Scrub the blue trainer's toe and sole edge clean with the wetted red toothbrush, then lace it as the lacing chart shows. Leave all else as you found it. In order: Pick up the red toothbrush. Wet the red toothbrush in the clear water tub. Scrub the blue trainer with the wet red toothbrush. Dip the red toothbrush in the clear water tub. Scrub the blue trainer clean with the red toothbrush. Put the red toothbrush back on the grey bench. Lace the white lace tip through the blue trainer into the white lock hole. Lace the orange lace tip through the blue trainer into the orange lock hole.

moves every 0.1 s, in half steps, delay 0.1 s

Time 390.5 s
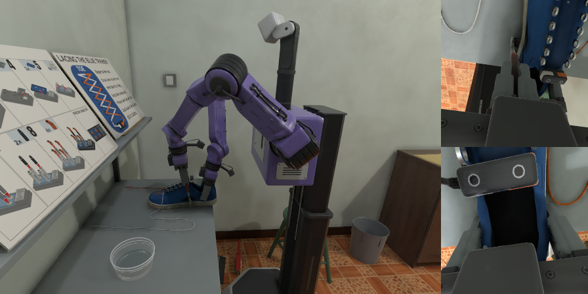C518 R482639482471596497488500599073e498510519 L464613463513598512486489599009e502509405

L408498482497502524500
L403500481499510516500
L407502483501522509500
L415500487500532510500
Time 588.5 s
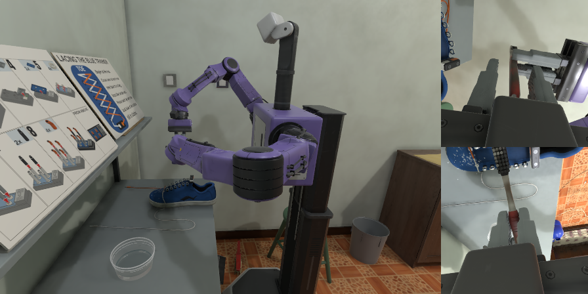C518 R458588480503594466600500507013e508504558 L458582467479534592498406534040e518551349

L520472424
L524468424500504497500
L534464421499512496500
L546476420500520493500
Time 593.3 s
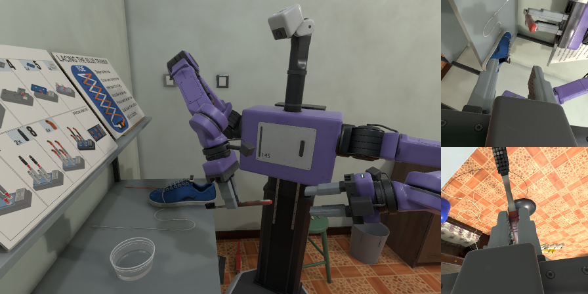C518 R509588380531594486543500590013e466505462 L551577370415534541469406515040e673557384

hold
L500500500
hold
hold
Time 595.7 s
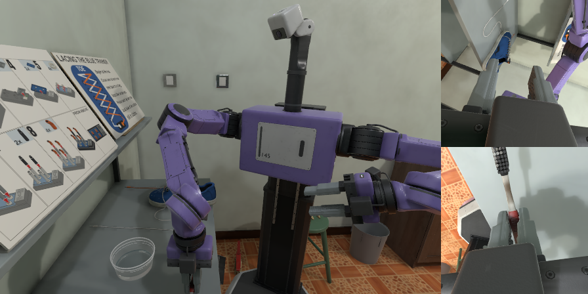C518 R484630354502600500400502499013e464546431 L551577370415534541469406515040e673557384

R496558501
R500548503
R501538502
R500530500
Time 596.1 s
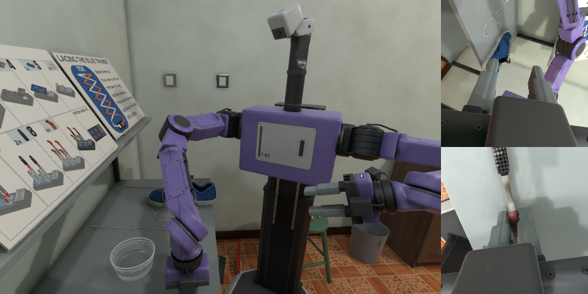C518 R483642354500600500401500486013e465553429 L551577370415534541469406515040e673556384

R500522500
R500514500
R500508500
hold
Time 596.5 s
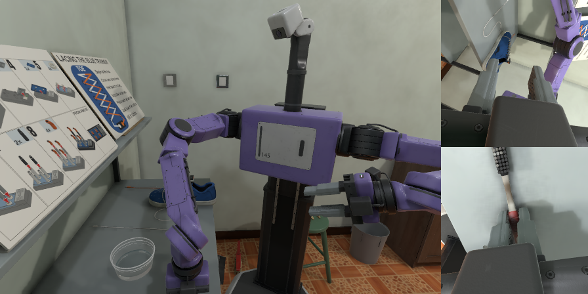C518 R483647354500600500401500487013e466555428 L551577370415534541469406515040e673556384

hold
hold
hold
R500502500501500502517
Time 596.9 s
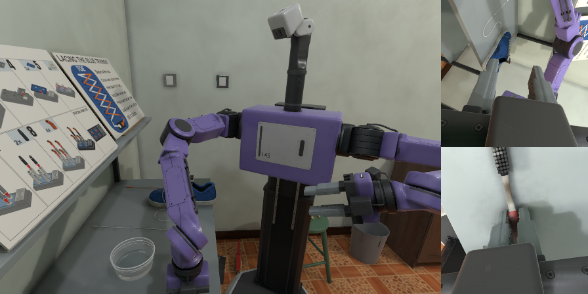C518 R483647354500600499401500487013e465555428 L551577370415534541469406515040e673556384

hold
hold
R501500502502500499500
R501494502
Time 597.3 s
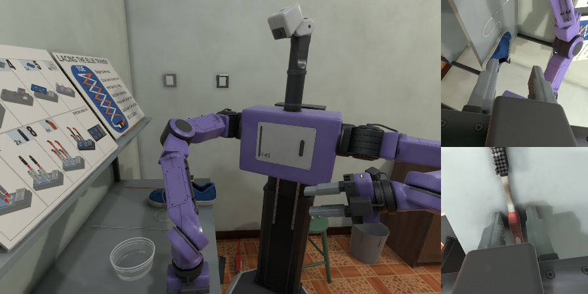C518 R483647354499600500401499487030e466556428 L551577370415534541469406515040e673556384

R501470502
R500442500e488470514
R506412501e487452517
R515392504e490442517
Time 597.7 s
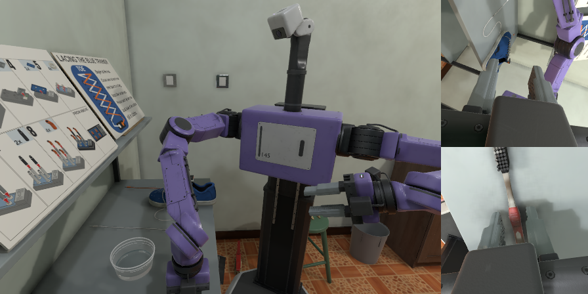C518 R483643354500600500401500486030e465553429 L551577370415534541469406515040e673556384

R529374513e492424523
R543364528500500500500e491414531
R549360548e489406543
R554360565e488406553
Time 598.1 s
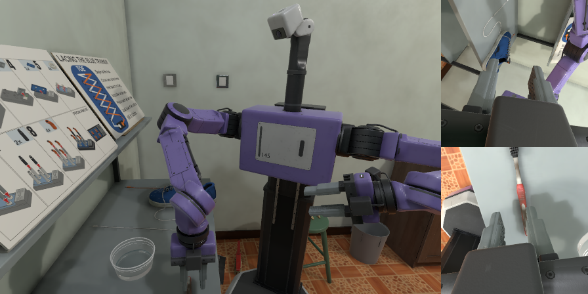C518 R487623356500600500401500487030e463542432 L551577370415534541469406515040e673556384

R559368578e490410559
R566378588e494416561
R573392598e498422563
R575408601e502430560
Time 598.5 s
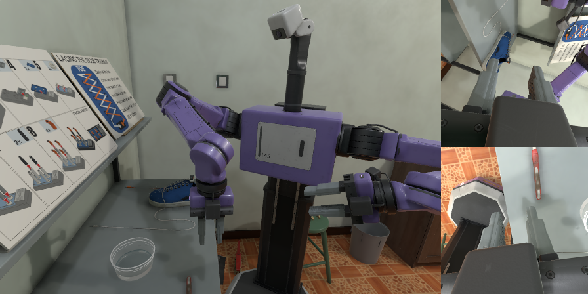C518 R496601368500600499401500487030e461526442 L551577370415534541469406515040e673557384

R555440576
R530470542
hold
hold
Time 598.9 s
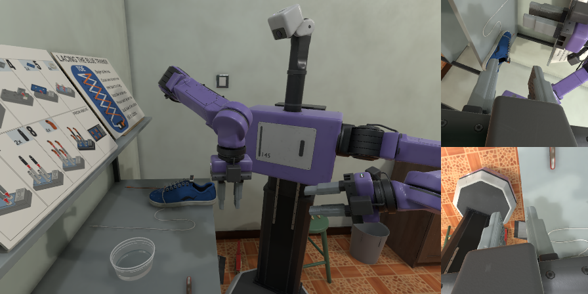C518 R506588381500600499401499487030e461517451 L551577370415534541469406515040e673556384

hold
hold
B500500498
B500500491
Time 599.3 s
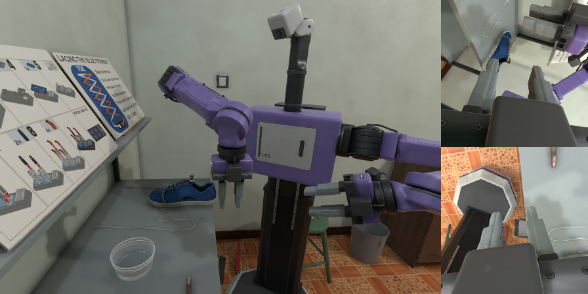C518 R506589381500600500401500487030e461516450 L551577370415534541469406515040e673557384

B500500481
B500500470
R497500502 B500500461
L497500502 B500500452
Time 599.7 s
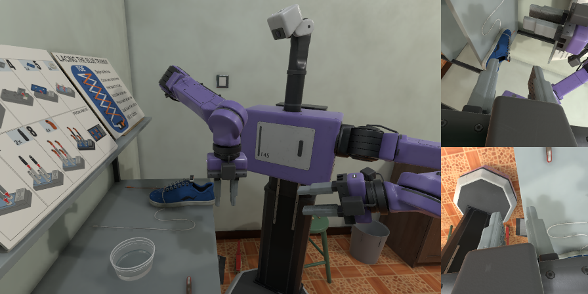C518 R502589385500600500400500491030e460516456 L546577371417534545470406516040e668557379

B500500444
B500500437
R498500501 L498500501 B500500431
B500500425
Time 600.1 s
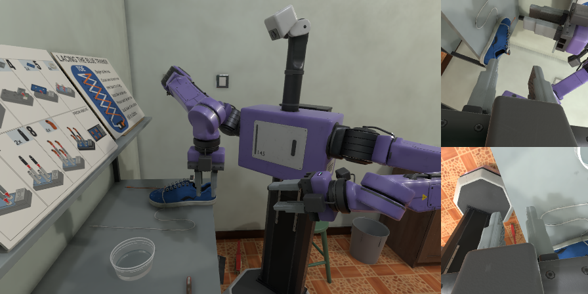C518 R489589397500600500400500507030e459516474 L530577376426534557473406521040e652556365

B500500421
B500500419
B500500418
B500500417
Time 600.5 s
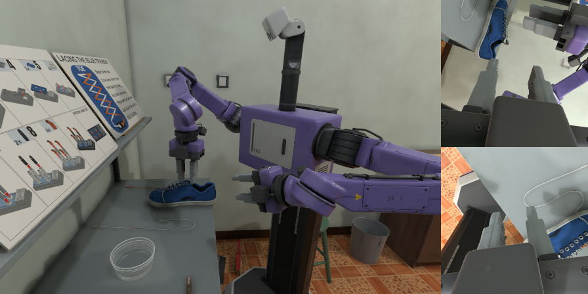C518 R473589417500600500405500530030e461516499 L508577388441534573478406527040e625556349

B500500418
B500500420
B500500424
B500500429
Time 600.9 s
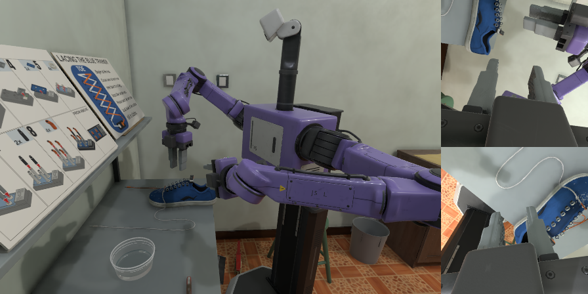C518 R462589442500600500414500552030e470517524 L490577405460534585485406531040e594556340

B500500435
B500500442
B500500450
B500500459
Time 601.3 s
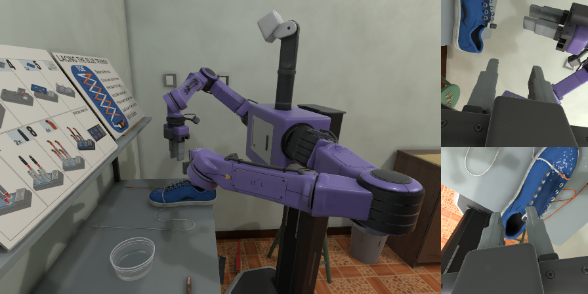C518 R458589464500600500426500567030e482517543 L478577423477534591492406533040e567556338

B500500468
B500500478
R500498497 L500500497 B500500488
L502500496
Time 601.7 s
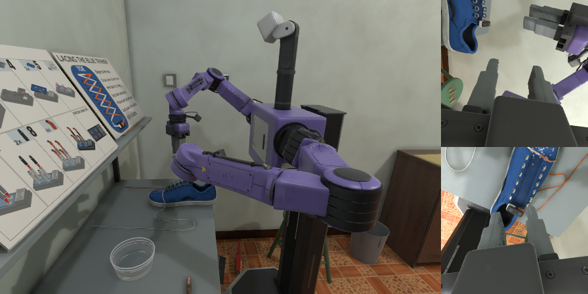C518 R458589475500600500433500574030e489517551 L473577432486535593495406534040e553556339

hold
hold
R500500500
hold
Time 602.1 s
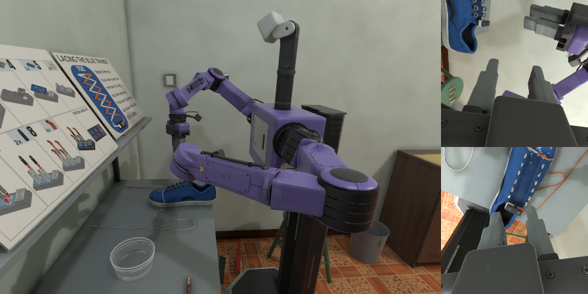C518 R458588476500600500434500575030e490516552 L473577432487534593495406534040e553557339

hold
R487512524486482508530 L472510503511480485500
R475526547471462514500 L445522505522460472500
R463538568460448519500 L423532509531446461500
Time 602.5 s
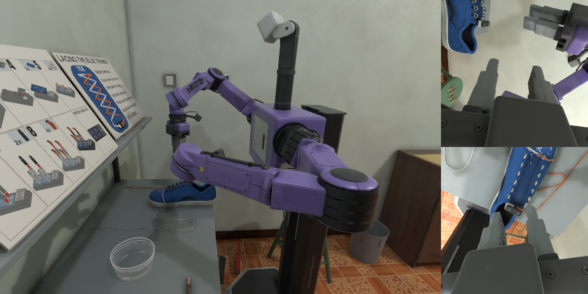C518 R457589476499600499432501573036e490517553 L472577432485533593493406533040e553557339

R460542575455444520500 L415536512533440457500
R462548574456444521500 L414538507535438456500
R464556570456444521500e548616615 L415540502535438456500
R466568569456444521500e553618598 L414538497535438456500
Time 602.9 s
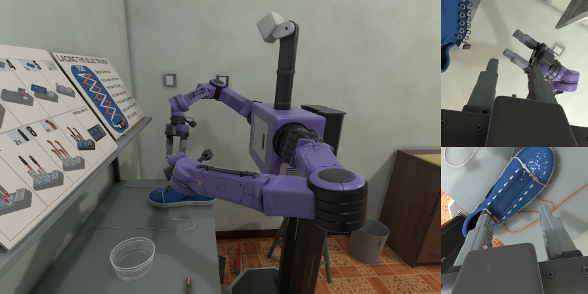C518 R451596488493596472412507548060e494532577 L459583434462523590463407508040e549557339

R467578571458444520500 L416542499533438457500
R470588561461448521500 L416546499533438457500
R474596543466456517500 L418552499532436455500
R485610503477472512500 L419556497533436454500
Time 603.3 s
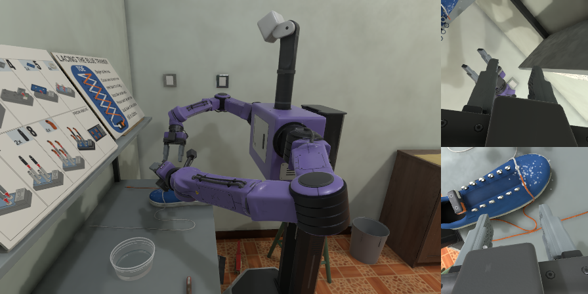C518 R445608499496585447401505515060e502551591 L444590434438519576444421474040e542560340

R495616472 L419558494535436456500
R500588466498494504500 L419560494536438457500
L419562494536438457500e432556542
L423564496535438456500e426548551
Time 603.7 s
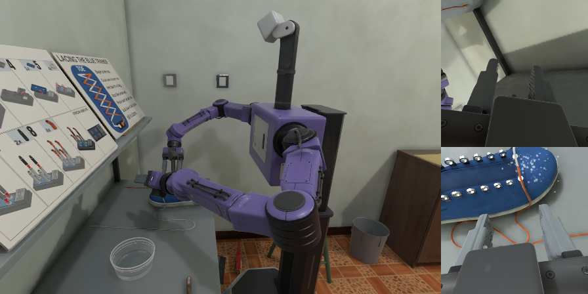C518 R443626498499579438400501502060e500558590 L430600434420525554442446440040e533573345

R503502498500500500500 L426566499533436457500
L428570500533436457500
L427572498533438457500
L427574498533440457500
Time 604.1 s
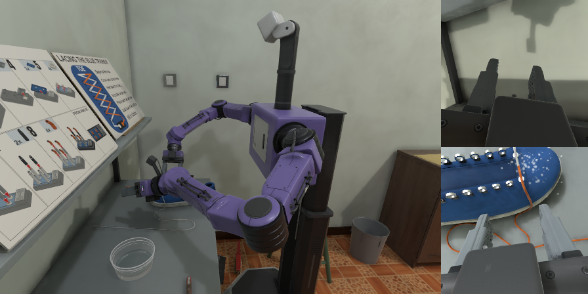C518 R444628497499579438400500502060e499559589 L417611433413538530458474413040e520581354

L424576500530444459500
L415586505522458469500
L410594508513474483500
L431572507
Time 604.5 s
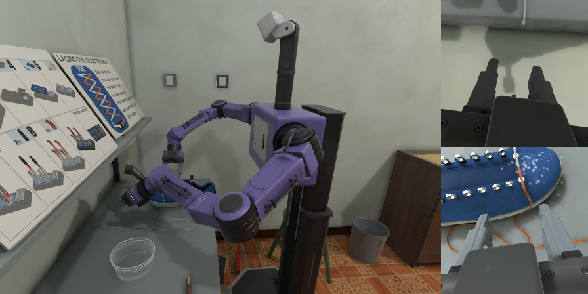C518 R444628497499579439400500502060e499559589 L404624433417555511485497401040e508586367

L464540504
R500498500
L499500498500500500500
hold
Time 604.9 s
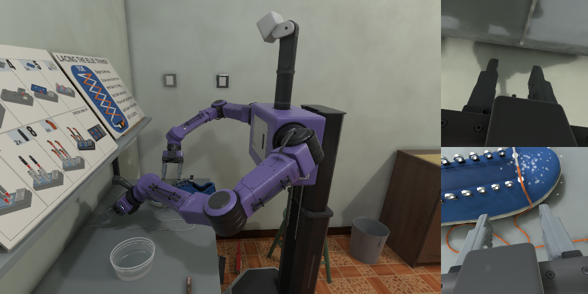C518 R443628497499579438400500502060e499559589 L395634434418557508490500400040e504589376

hold
hold
L476516497501496509474
L455532495502492516500
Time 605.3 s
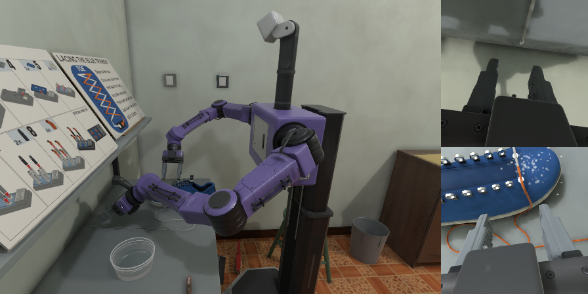C518 R443628497499579438400500502060e499559589 L395633434418557508490500401040e504589376

L445544495502492520500
L448544496501492519500
L463536497500494514500
L477528499500496510500
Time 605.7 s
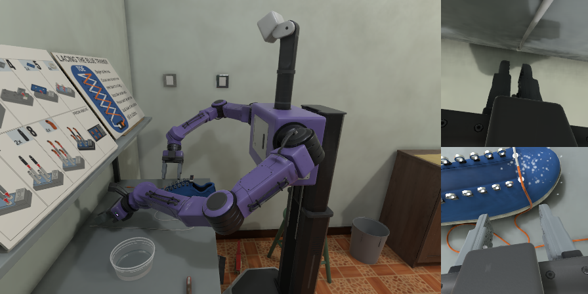C518 R443628497499579439400500502060e499559589 L387639433413549505494500400014e502594383

L489520498
L494516499
L497510500
L497506500
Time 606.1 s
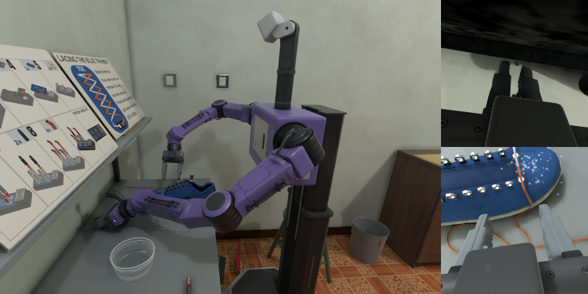C518 R444628497499579438400500502060e499559589 L384643433411546504496500400014e502597388

hold
hold
hold
L497502500500500500486
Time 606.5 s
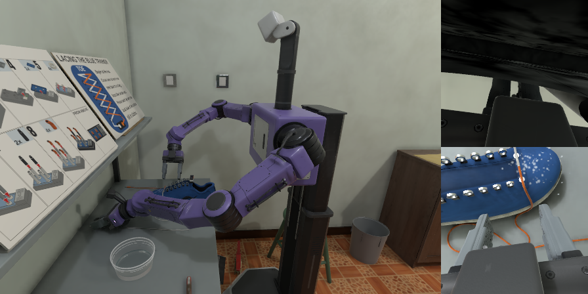C518 R444628497499579438400500502060e499559589 L384644433411545504496500400014e502597389

hold
hold
hold
L500502500500500497500
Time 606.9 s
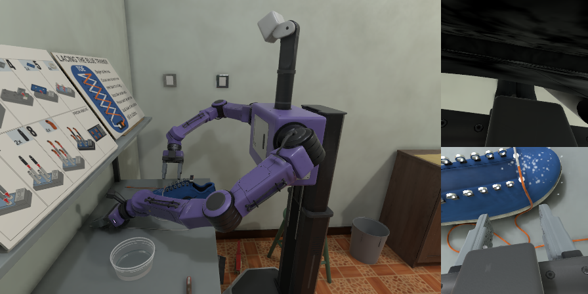C518 R444628497499579438400500502060e499559589 L384644433411545504496500400004e502597389

L500502500500500490500e494494502
L498504501499500481500
hold
L498502501500500490500
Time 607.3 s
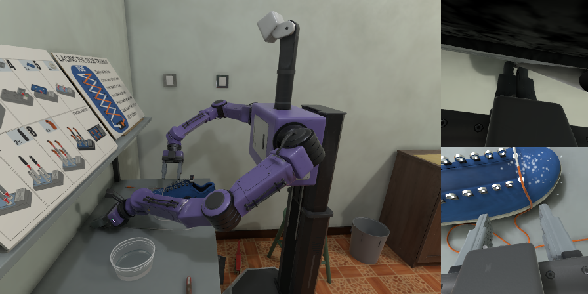C518 R444628497499579438400500502060e499559589 L384644433413549504496500400004e501596389

hold
hold
hold
L500478500499502498500
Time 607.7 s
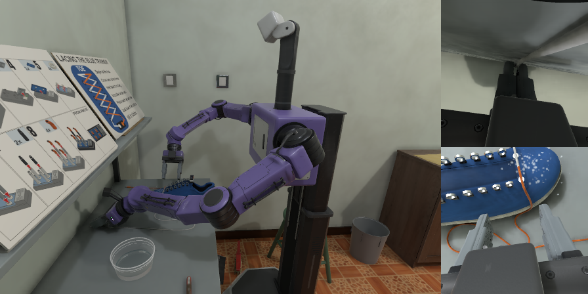C518 R444628497499579438400500502060e499559589 L384644433415553504496500400004e500595389

L504456502500506500500
L515442511500518507500
L532444521503532518500
L549452531505546524500
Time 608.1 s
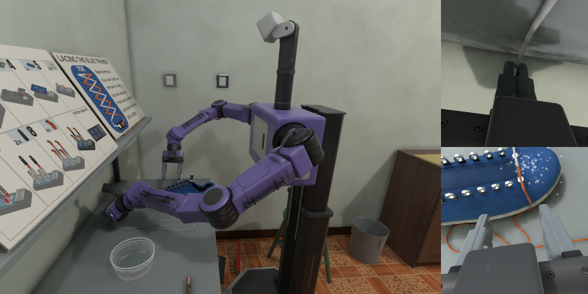C518 R443628497499579438400500502060e499559589 L384639434415552506493500400004e500592385

L559456534505556528500
L565458539507560527500
L572462542507564524500
L577462546506566518500
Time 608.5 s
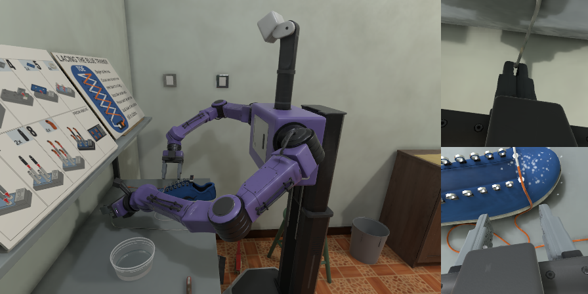C518 R444628497499579438400500502060e499559589 L393631439414539532464499407004e507592373

L581462545505566514500
L583466544501568509500
L585470540498568504500
L584474535494568499500
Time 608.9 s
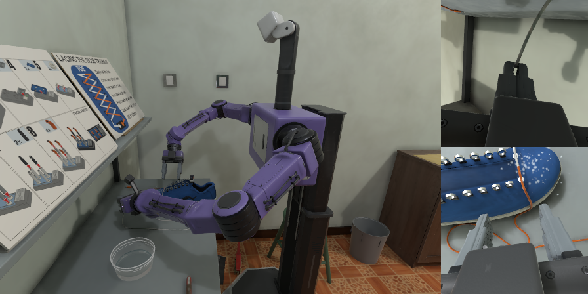C518 R444628497499579438400500502060e499559589 L407624447429530563433496426004e509581364

L585478533489566495500
L585482530484566492500
L584486528479564491500
L582488525475564489500
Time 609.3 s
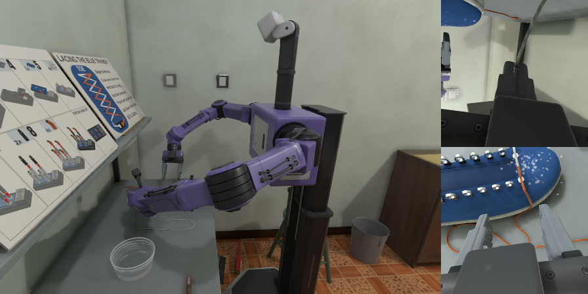C518 R444628497499579438400500502060e499559589 L421620454458534584410494457004e504562364

L578490523472562488500
L575492522467560489500
L571494523467556489500
L556498534469542488500
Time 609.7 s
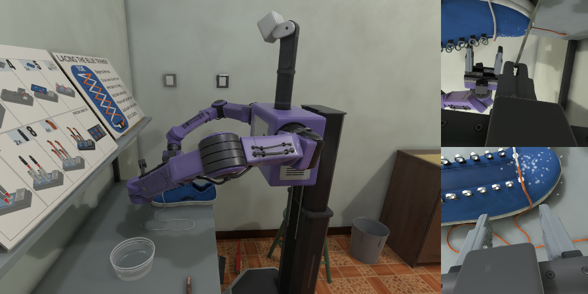C518 R444628497499579438400500502060e499559589 L434618458491548587400496492004e499548371

L538502546475528486500
L520508562483514483500
L505510573487504482500
L500512579490498480500
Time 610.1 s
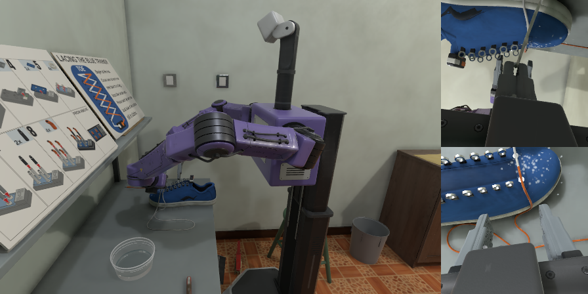C518 R444628497499579439400500502060e499559589 L442618465512561579401505512004e495541382

L499510577492496481500
L500508554493496487500
hold
hold
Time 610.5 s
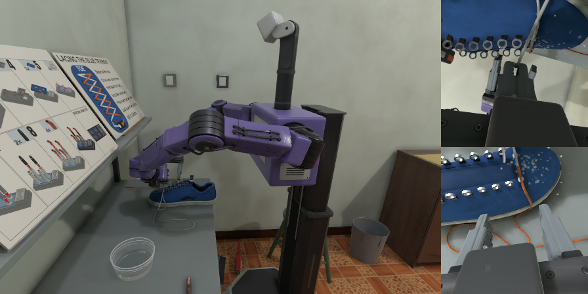C518 R443628497499579438400500502060e499559589 L442620478518563575402516510004e490542394

L502498499500500500500
hold
L500500500
hold
